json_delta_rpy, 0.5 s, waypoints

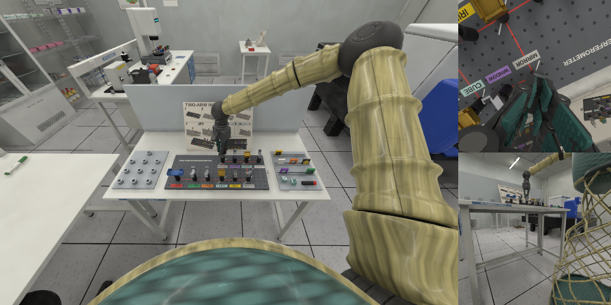R 736 -43 979, 0 0 -100, 78 63 0, 8. Base. Camera 131 -10 1558, 70 -8 -71, -12 -99 0

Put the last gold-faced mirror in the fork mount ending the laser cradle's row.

{"arm": {"position": {"x": 0.2, "y": -0.5, "z": 1.4}, "grip": 0.23}, "base": {"forward": 0.1, "left": 0.0, "turn_left": 0.0}}
